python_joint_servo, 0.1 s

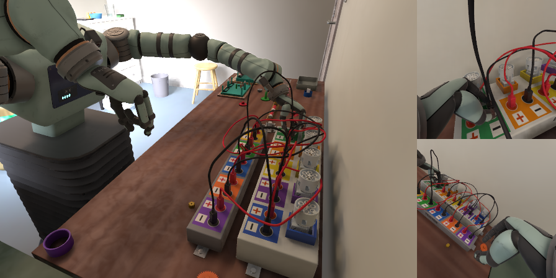R joints 100 90 -59 118 109 -84 85, 545 -235 241, 0 18 -98, 100 0 0, 12, tips 13 22 104, 13 56 106, 6 37 63. L joints 97 46 -84 51 121 -36 41, 780 140 84, 4 -58 -81, -100 -7 0, 2, tips 13 -28 104, 13 -48 105, 5 -37 62. Torso joints 128. Base. Camera 798 -531 437, -33 79 -51, 93 38 -1
right.servo_j([1.739, 1.567, -1.038, 2.059, 1.900, -1.459, 1.478])
right.gripper.move(0.012)
right.move_thumb(0.013, 0.022, 0.104)
right.move_index(0.013, 0.056, 0.106)
right.move_middle(0.006, 0.037, 0.063)
left.servo_j([1.696, 0.805, -1.461, 0.883, 2.117, -0.630, 0.716])
left.gripper.move(0.002)
left.move_thumb(0.013, -0.028, 0.104)
left.move_index(0.013, -0.048, 0.105)
left.move_middle(0.005, -0.037, 0.062)
torso.move(0.128)
base.move(0.000, 0.000, 0.000)

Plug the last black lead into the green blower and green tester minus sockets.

right.move_index(0.012, 0.057, 0.105)
left.servo_j([1.696, 0.806, -1.459, 0.882, 2.119, -0.632, 0.715])
left.gripper.move(0.000)
left.move_thumb(0.018, -0.063, 0.085)
left.move_index(0.020, -0.016, 0.084)
left.move_middle(0.005, -0.037, 0.059)
